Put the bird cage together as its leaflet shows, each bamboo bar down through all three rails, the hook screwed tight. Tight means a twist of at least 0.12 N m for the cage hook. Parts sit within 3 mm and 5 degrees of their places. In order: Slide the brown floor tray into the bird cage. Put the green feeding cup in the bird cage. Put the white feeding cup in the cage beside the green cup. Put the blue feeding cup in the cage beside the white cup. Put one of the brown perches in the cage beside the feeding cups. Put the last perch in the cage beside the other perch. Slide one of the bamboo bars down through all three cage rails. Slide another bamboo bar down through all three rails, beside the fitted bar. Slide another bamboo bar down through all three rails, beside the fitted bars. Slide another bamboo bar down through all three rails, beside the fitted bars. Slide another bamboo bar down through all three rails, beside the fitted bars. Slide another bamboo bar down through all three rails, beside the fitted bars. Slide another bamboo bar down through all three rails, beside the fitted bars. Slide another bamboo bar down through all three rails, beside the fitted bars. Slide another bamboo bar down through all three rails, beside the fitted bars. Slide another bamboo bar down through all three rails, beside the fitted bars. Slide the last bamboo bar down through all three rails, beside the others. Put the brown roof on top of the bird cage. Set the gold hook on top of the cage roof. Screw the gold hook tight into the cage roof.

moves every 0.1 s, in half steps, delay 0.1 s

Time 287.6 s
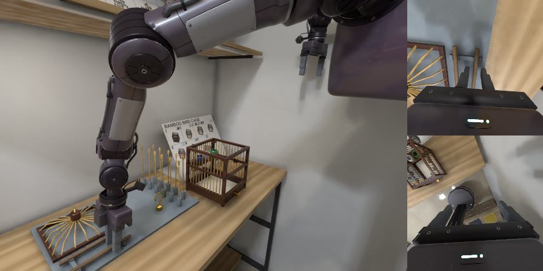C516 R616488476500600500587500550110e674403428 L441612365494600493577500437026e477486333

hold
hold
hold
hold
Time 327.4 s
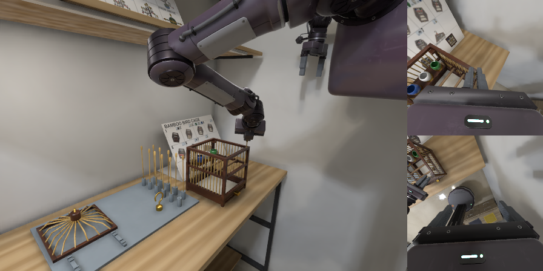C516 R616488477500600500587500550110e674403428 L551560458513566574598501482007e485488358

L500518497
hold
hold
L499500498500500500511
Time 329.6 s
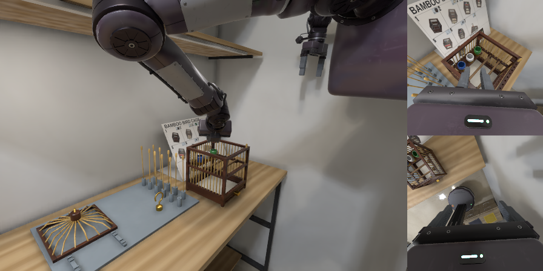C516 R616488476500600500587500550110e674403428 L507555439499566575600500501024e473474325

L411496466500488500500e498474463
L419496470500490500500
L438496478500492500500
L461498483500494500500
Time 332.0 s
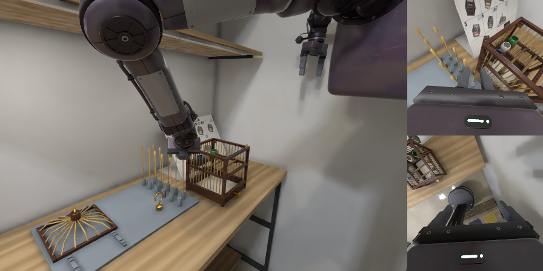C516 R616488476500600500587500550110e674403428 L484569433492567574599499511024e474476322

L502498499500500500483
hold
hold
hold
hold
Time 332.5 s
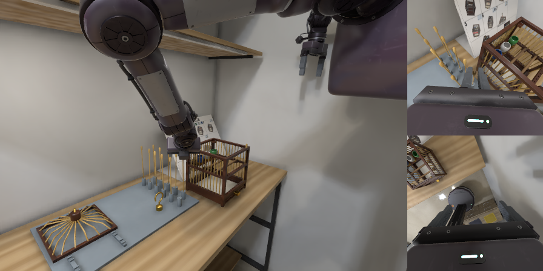C516 R616488476500600500587500550110e674403428 L484569433492567574599499511007e474476322

hold
L502494499
L502470499500500500497
L502444499
L502426499e495468478
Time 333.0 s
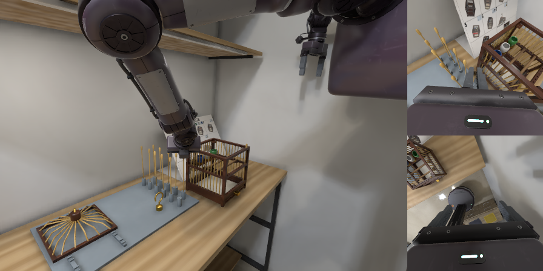C516 R616488476500600500587500550110e674403428 L484565433492567574599499511007e474473319

L503418497500502500500e495462478
L506410498500504500500
L512406498500506500500
L530408496500508500500
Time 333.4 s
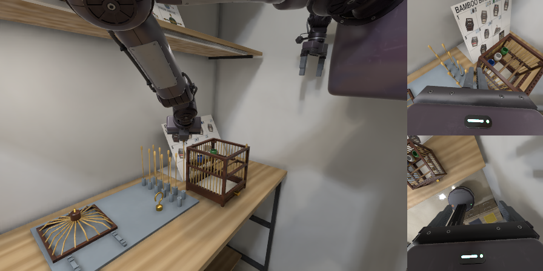C516 R616488476500600500587500550110e674403428 L485546433494567574600499509007e474465313

L551414493500508500500
L566422490500510500500
L578432491500510500500
L586442498500510500500
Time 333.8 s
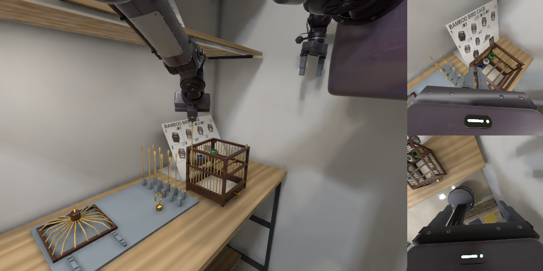C516 R616488476500600500587500550110e674403428 L496528431499567575600499502007e474462309

L589450508500510500500
L590460520500512500500e489498560
L592470531500512500500e486494581
L591480542501510502500e491500600
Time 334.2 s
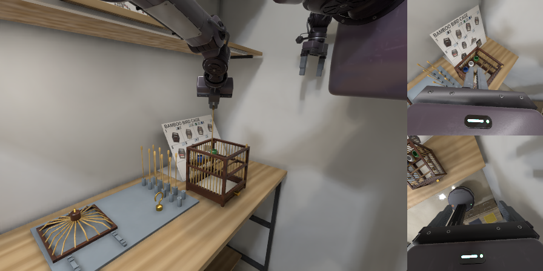C516 R616488476500600500587500550110e674403428 L516518434505566575600499494007e472461321

L589488549501510502500
L587492553500510500500
L583498552500510500500
L577500548500510500500
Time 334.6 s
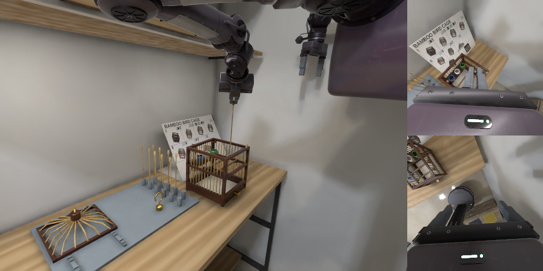C516 R616489477500600500587500550110e674403428 L535516446510566574599500487007e473463344

L567504541500508500500e525504582
L544508526500506500500
L524512514
L510508502
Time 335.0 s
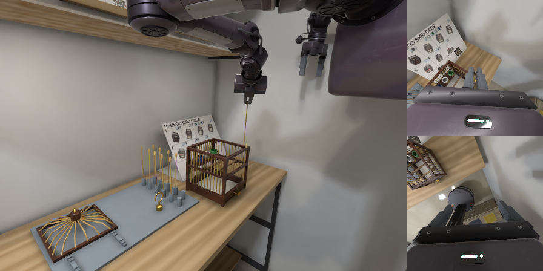C516 R617489477500600500587500550110e674403428 L547518454514567573598500481007e477464357

hold
hold
hold
hold
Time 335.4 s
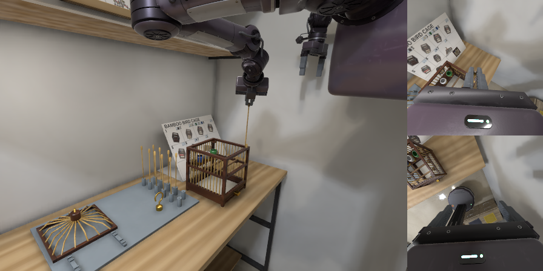C516 R616488476500600500587500550110e674403428 L548518455514566573598500481007e477464357

hold
L499500498
L497500497
hold
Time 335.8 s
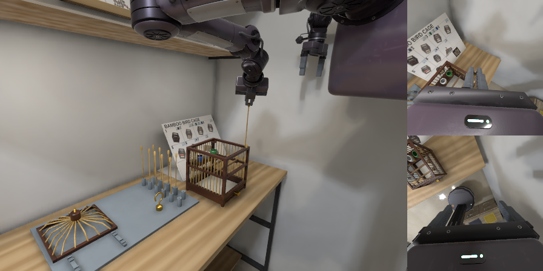C516 R616489477500600500587500550110e674403428 L548519455514566573598500481007e477465357

hold
hold
L500498497
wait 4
L500500500
L503504503
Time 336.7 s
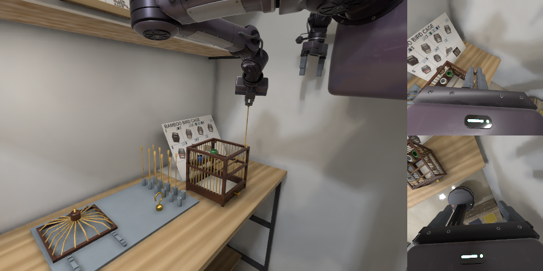C516 R616488476500600500587500550110e674403428 L548519455514566573598500481007e477465357

L503508503
L501510502
L499512498
L499512496
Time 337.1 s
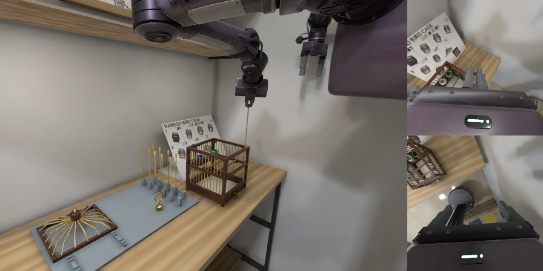C516 R616489477500600500587500550110e674403428 L548521456514566573598500481007e478466358

L499506496
hold
hold
L500516497
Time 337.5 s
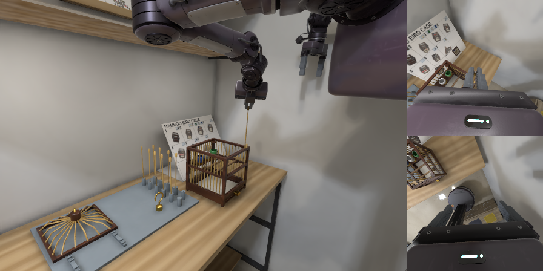C516 R616488476500600500587500550110e674403428 L548522456514566573598500481007e478467358

L502534496503500500500
L501542494
L499540493e502516496
L501538494e503512500
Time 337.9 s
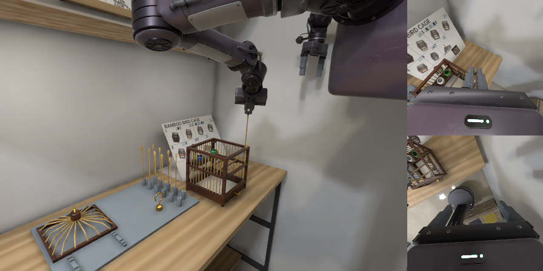C516 R616489477500600500587500550110e674403428 L548530456514566574598500481007e478471356

L502534496503500500500
L501530494
L499524496
L499524498
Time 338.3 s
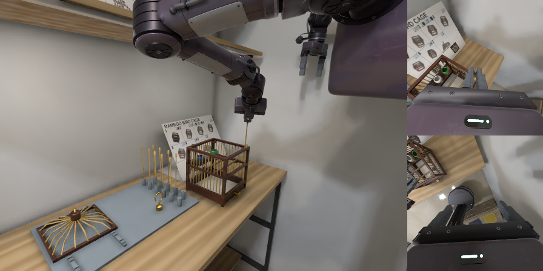C516 R616489476500600500587500550110e674403428 L548537455514565575598501481007e478474356

L500524497
L500524497
L500528497
L500546497e509518508
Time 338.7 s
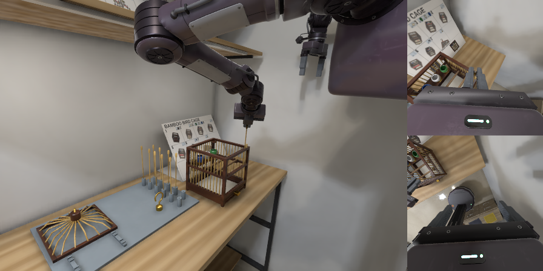C516 R616488476500600500587500550110e674403428 L548543455514565575598501481007e479477356

L500562497e512522511
L500568497e513526510
L500564497
L500550497
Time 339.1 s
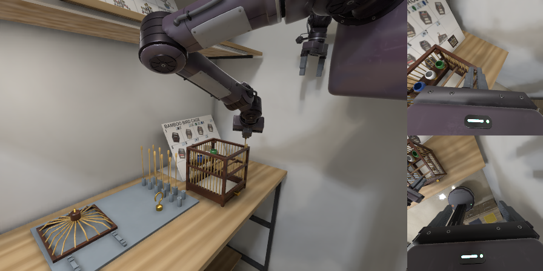C516 R616488476500600500587500550110e674403428 L548556455514565575598500481007e482482358

L500536497
L500518497
L500504497
hold
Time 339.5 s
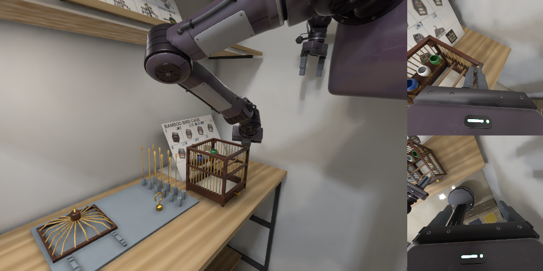C516 R616489477500600500587500550110e674403428 L548563455514565575598500481007e483485358

hold
L499498498500500500511
hold
hold
hold
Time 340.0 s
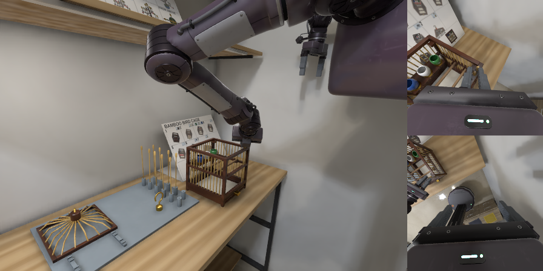C516 R616488476500600500587500550110e674403428 L548563455514565575598500481018e483485358

L498486491
L492464478
L471458467500498500506e475470469
L437470463500492500500e470468450
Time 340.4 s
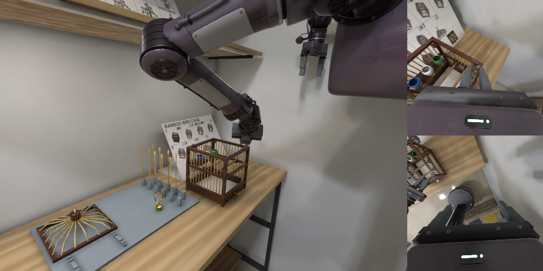C516 R617489477500600500587500550110e674403428 L545557452513565575598501482024e480481354

L414486464500490500500e472472440
L406494466500490500500e477474436
L406496466500490500500e481476435
L406496466500490500500e485476437
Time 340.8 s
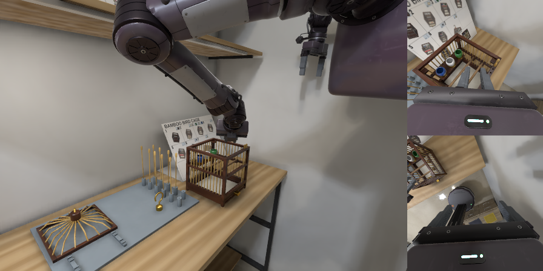C516 R616488476500600500587500550110e674402428 L525555444507565575599500490024e474475339

L407496467500488500500e489478442
L407494467500488500500e493480444
L406496466500490500500e497480448
L406496466500490500500
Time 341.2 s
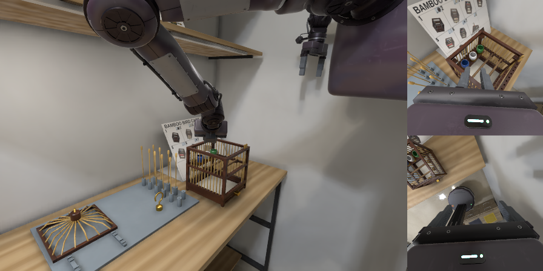C516 R616488476500600500587500550110e674403428 L504555437501565576600500498024e473470325

L407496467500488500500
L407496467500488500500
L412494468500490500500
L421496472498490501500
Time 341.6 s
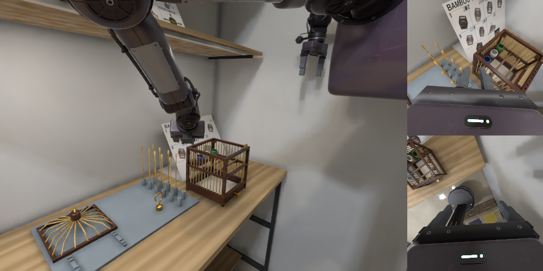C516 R616488476500600500587500550110e674403428 L483554430495565575600500507024e473466315

L438498478500492500500
L459496484500496500500
L478498489
L493498495500498500500
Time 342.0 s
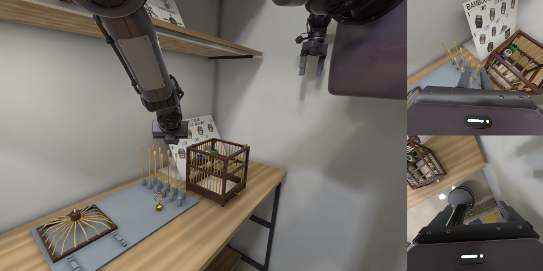C516 R616488476500600500587500550110e674403428 L473554427492566575599500510024e474465311

hold
hold
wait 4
L503498500
hold
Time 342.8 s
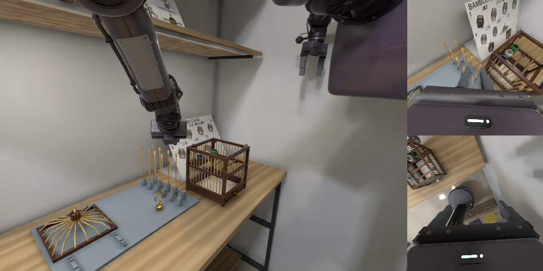C516 R616488476500600500587500550110e674403428 L473554426492566575599500511024e474465311

L503498500
hold
hold
L502522499
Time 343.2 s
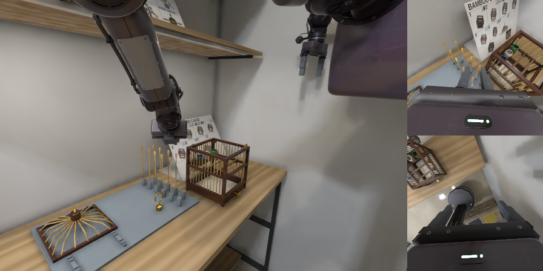C516 R616488476500600500587500550110e674403428 L473554427492566575599500511024e474465311

L500544500499500498500e495514532
L498552501e495514535
L497548503502500499500
L500544500
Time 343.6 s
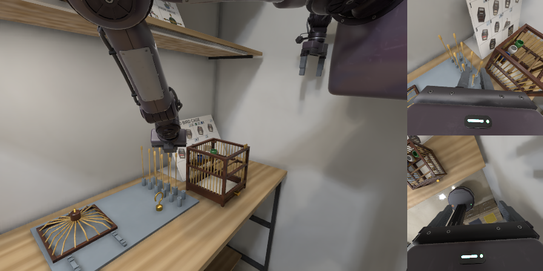C516 R616488476500600500587500550110e674403428 L472565427493566575599499511024e473469317

L500532500
L502516499
hold
hold
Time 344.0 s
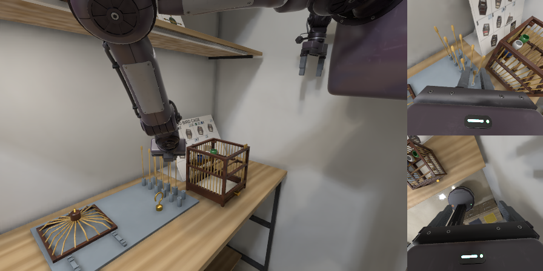C516 R616488476500600500587500550110e674403428 L472569427493566575599499511024e473471320

L502498499500500500483
hold
hold
hold
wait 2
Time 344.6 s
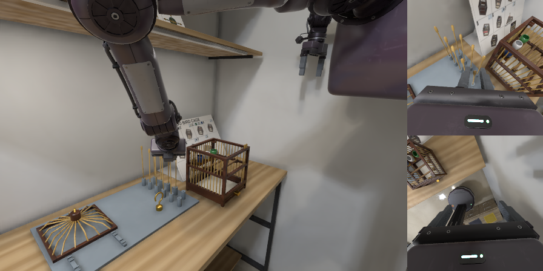C516 R616488476500600500587500550110e674403428 L472569428493566575599498511010e473471320

hold
hold
L502492499500500500497
L502470499
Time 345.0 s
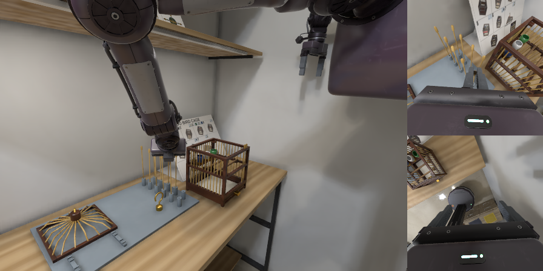C516 R616488476500600500587500550110e674403428 L472569427493566575599498511007e473471319

L503444497
L510426497500502500500
L519418498500504500500
L537416495500508500500
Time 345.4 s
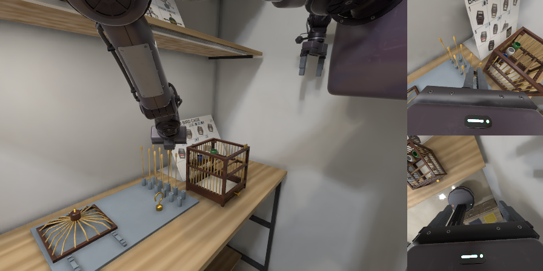C516 R616488476500600500587500550110e674403428 L474554427494566575600498510007e474465312

L556416493500510500500
L566418493500512500500
L569420493500512500500
L570422498500512500500
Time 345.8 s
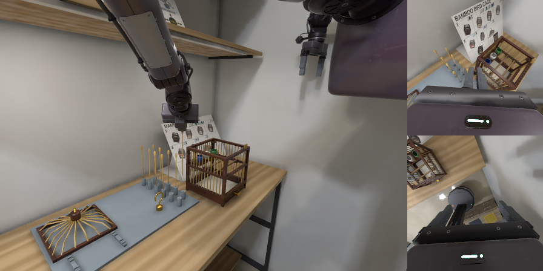C516 R616488476500600500587500550110e674403428 L487536426500566575600499501007e476461304

L574426502498514501500
L580434510500514500500
L585442519500514500500e486490537
L591454530501514502500e484490559
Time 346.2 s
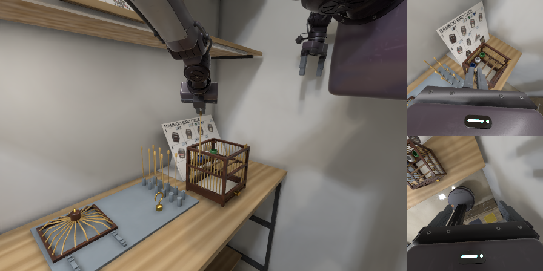C516 R616488476500600500587500550110e674403428 L504521428508566575600499491007e475459306

L593466538501514502500
L592480544500514500500
L591488550500512500500
L593494551500512500500e495496612
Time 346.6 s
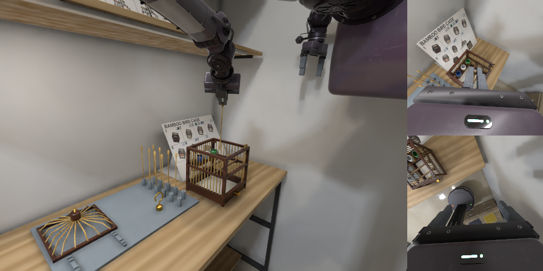C516 R616488476500600500587500550110e674402428 L524516438514566574598500481007e471458325

L590498551500512500500
L582500547500512500500
L570502539500510500500
L547508526501506502500
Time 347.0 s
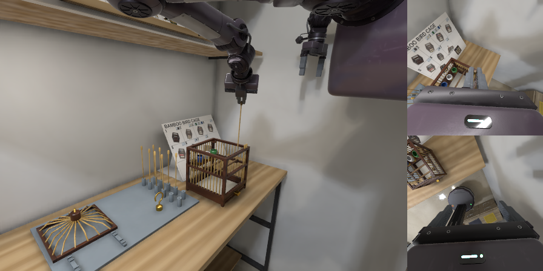C516 R616489477500600500587500550110e674403428 L542517449521566572596500472007e473458347

L528512513
L513508503502502499500
hold
L496498495500500500500
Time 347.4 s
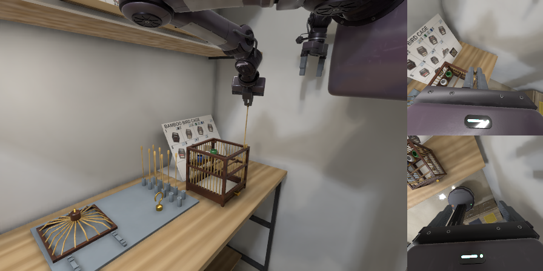C516 R617489477500600500587500550110e674403428 L546519452522566572596500471007e475460351

hold
hold
hold
hold
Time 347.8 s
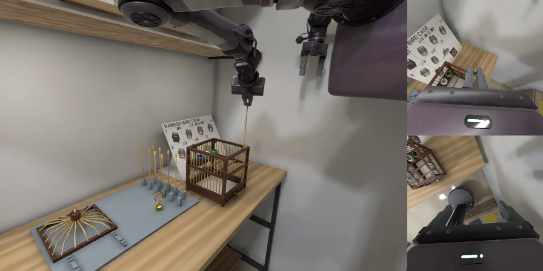C516 R616488476500600500587500550110e674403428 L546518451522566572596500471007e475460351

hold
L499500496
hold
hold
hold
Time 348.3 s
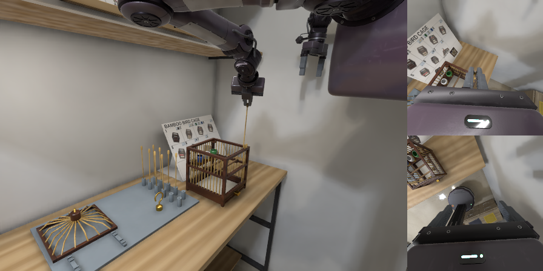C516 R616488476500600500587500550110e674403428 L546519451522566572596500471007e475460351

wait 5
L500500500
L500504503
L501508502e501498507
L501510502
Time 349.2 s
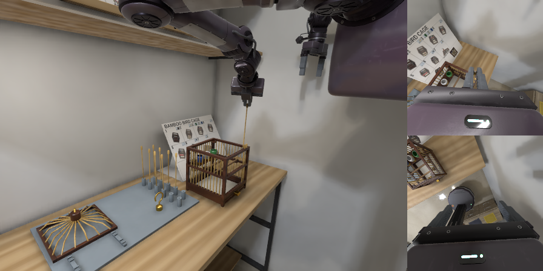C516 R616488476500600500587500550110e674403428 L546520452522566572596500471007e475460352

L500512500
L500512497
L499506496
hold
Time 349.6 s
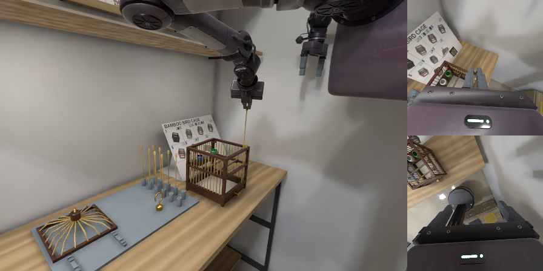C516 R616489476500600500587500550110e674403428 L546522452522566572596500471007e475461352

hold
hold
L500516497
L502534496
L502542496
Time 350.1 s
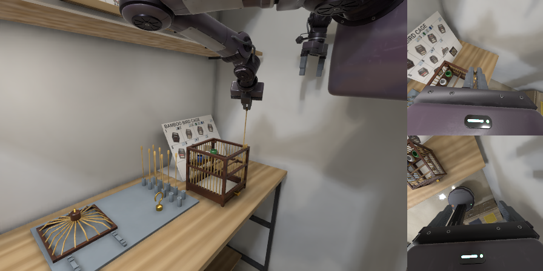C516 R616488476500600500587500550110e674403428 L546525452522566572596500471007e475463352

L499540496502500499500
L499536496
L499534496e503512503
L502530496
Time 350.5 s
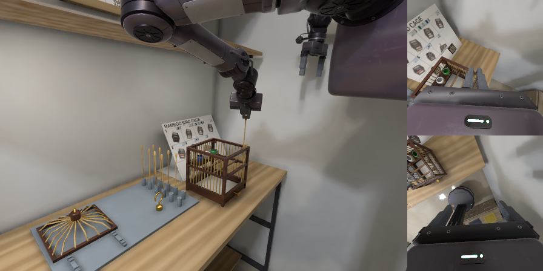C516 R616488476500600500587500550110e674403428 L546534452522566572596500471007e476467352

L502524499
L500524497
L500524497
L500524497
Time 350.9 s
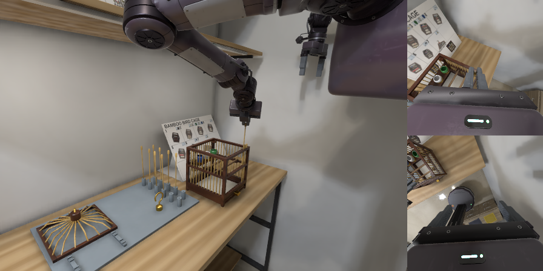C516 R616489476500600500587500550110e674403428 L546540452522566572596500471007e476470352

L499530496
L499546496
L500562497e512530511
L502566499e513528516
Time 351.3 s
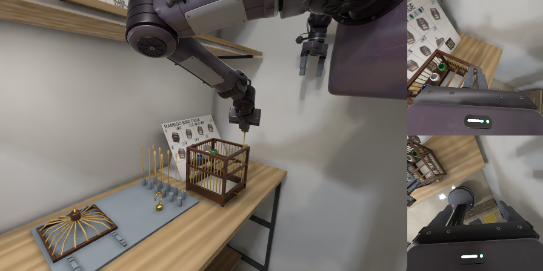C516 R616488476500600500587500550110e674403428 L546549452522566572596500471007e478475353

L500562497e514528514
L502550496e512526508
L499534496e509516508
L500518497
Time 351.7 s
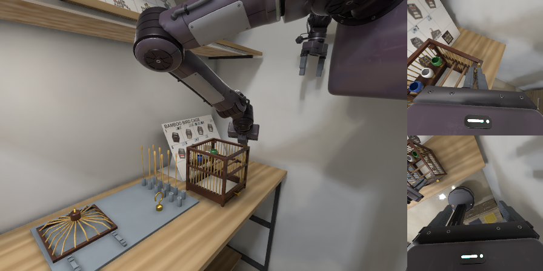C516 R616488477500600500587500550110e674403428 L546562452522566572596500471007e480480355

hold
hold
hold
L500498497500500500511
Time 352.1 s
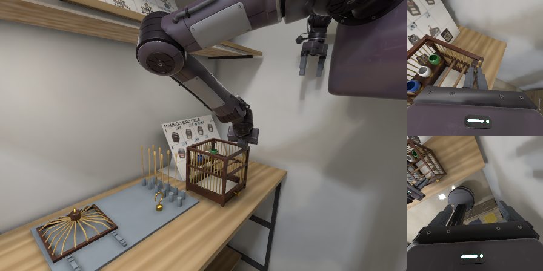C516 R616489476500600500587500550110e674403428 L546563452522566572596500471007e480481356

hold
hold
hold
hold
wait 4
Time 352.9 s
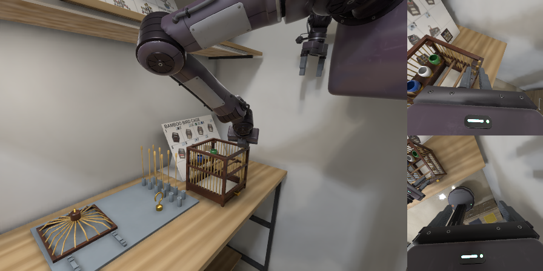C516 R616488476500600500587500550110e674403428 L546563452522566572596500471018e480481356

hold
L499496496
L493476485
L481456477500496500506
L450462476500488500500
